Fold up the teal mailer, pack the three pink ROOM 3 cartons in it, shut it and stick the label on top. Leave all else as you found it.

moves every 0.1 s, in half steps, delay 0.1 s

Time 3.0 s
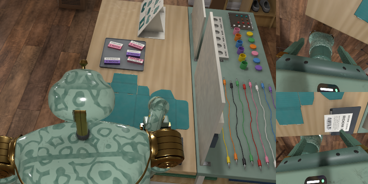C546 R544831491499600499599501510110e528790423 L457843467500600499600500510110e427793401

hold
Le490500505
Le473500513
L500498500e466498518
Le477498512
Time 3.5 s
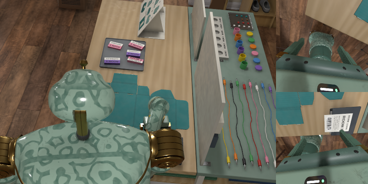C546 R544831491499600499599501510110e528790423 L457843467500600499600500510110e423793404

hold
hold
hold
Re524504494
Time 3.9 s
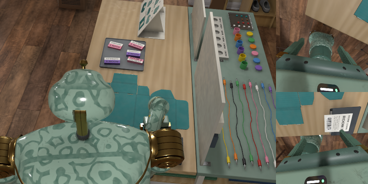C546 R544831491499600499599501510110e528790423 L457843467500600499600500510110e422793404

R500498500e542508491
Re535506493
hold
hold
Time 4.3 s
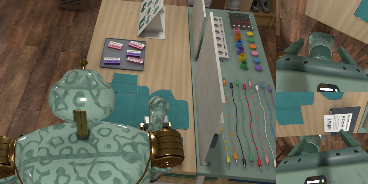C546 R545831491499600499600501510110e534791422 L457843467500600499600500510110e422793404

hold
hold
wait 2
B500503497
B500508493
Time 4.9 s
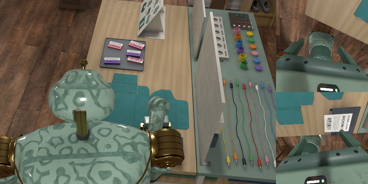C546 R544831491499600499600501510110e534791422 L457843467500600499600500510110e422793404

B500514489
B500519486
B500523483
B500527479
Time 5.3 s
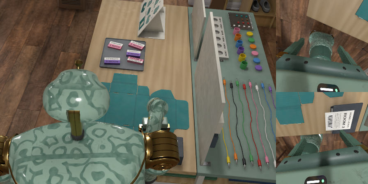C546 R542831489499600499600501507110e530791420 L454843467500600499600500507110e417793405

B500531475
B500536471
B500540469
B500543466
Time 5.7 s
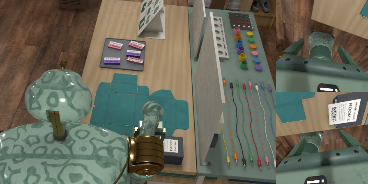C546 R536831482499600499600501499110e516791414 L446843468500600499600500498110e402793410

B501547463
B501550460
B501552459
B501555457
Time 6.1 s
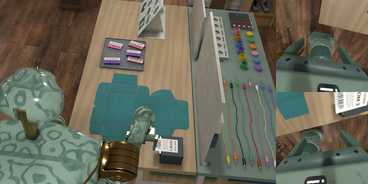C546 R526831474499600499599501488110e498791408 L435843470500600499599500487110e385793418

B501557456
B501558454
B501559453
R500500500 B502561452
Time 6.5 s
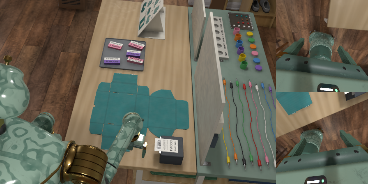C546 R513831466499600500597501474110e477791404 L423843474500600499597500474110e366793429

B502561453
B501561453
B501560453
B501558454
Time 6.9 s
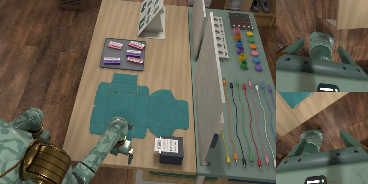C546 R498831459499600500592501461110e453791403 L410843480500600499592500461110e347793444

B501558454
B501556455
B502555456
B501552459
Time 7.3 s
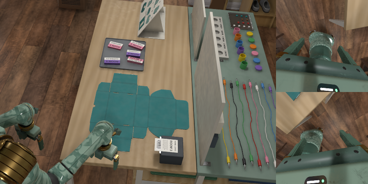C546 R484831455499600500586501449110e432791405 L399843487500600499586500448110e332793459

B501550461
L500500500 B501547463
B500543466
B500539470
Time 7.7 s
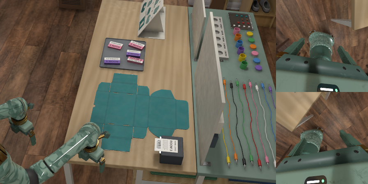C546 R471831453499600500579501439110e415791409 L390843495500600499579500439110e321793474

B500536472
B500531475
B500527478
B500523483
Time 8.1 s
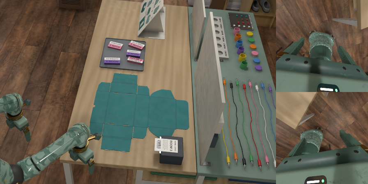C546 R463831452499600500575501434110e405791412 L386843500500600499575500433110e316793483

B500518486
B500513490
B500508494
hold
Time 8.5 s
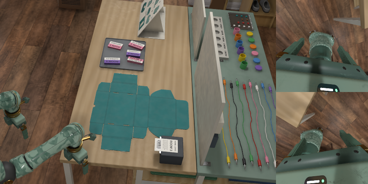C546 R458831452499600500572501430110e399791415 L383843503500600499572500430110e312793489

B501502498
B504504495
B507508491
B509512488
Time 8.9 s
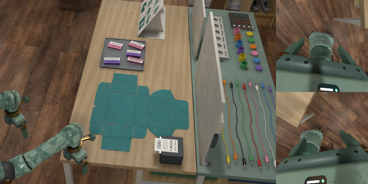C546 R458831452499600500571501429110e398791416 L383843504500600500571500429110e313793492

B512516484
B515519481
B517521478
B519524475
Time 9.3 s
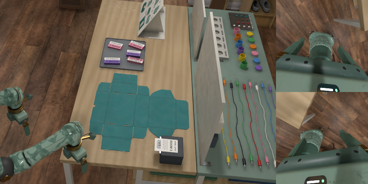C546 R457831454499600500568501427110e396791421 L385843510500600500568500426110e314793500

B522527471
B524530469
B526533466
B528535464
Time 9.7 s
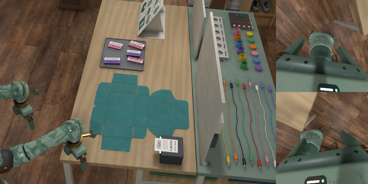C546 R457831459499600500562501421110e393791430 L390843520499600500561500421110e318793516

B530536462
B531538460
B532539458
B533541457
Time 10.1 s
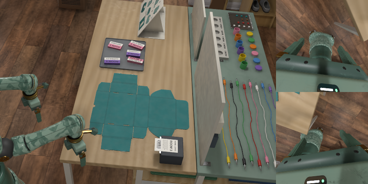C546 R458831465499600500552501415110e391791443 L398843533499600500552500415110e326793537

B535542456
B535543455
B536544454
B537544454
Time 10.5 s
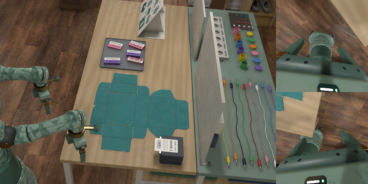C546 R459831472499600500539501408110e390791463 L410843548499600500539500408110e341793566

B537544454
B536543455
B535543455
B534542456
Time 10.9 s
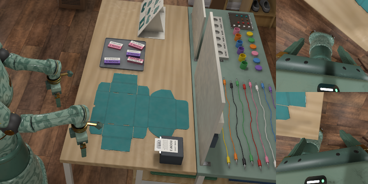C546 R462831479499600501526501403110e392791479 L423843561499600500526500403110e358793588

B533541457
B533539458
B531537460
B530536462
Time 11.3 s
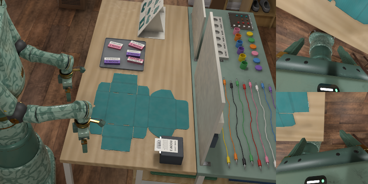C546 R465831485499600501513501401110e396791494 L437843571499600500513500401110e376793606

B528534465
B527533466
B524530468
B522527471
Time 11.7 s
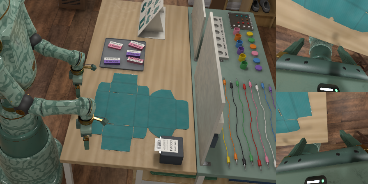C546 R468831489499600501503501400110e400791505 L450843578499600500503500400110e391793619

B519524475
B517522478
B514519481
B511515485
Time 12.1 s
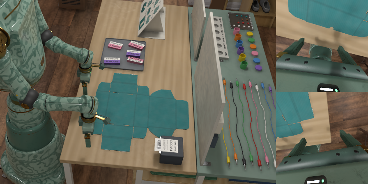C546 R470831492499600501496501400110e403791512 L459843582499600500495500400110e403793626

B509511488
B507508492
B504505495
hold
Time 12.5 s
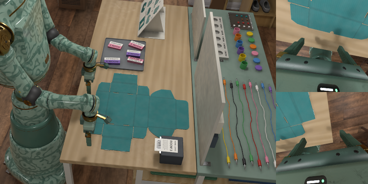C546 R472831493499600501492501400110e405791515 L463843584499600500492500400110e407793629

hold
hold
hold
hold
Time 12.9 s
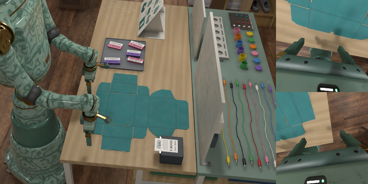C546 R471831493499600501492501400110e405791515 L463843584499600500492500400110e407793629

hold
hold
hold
hold
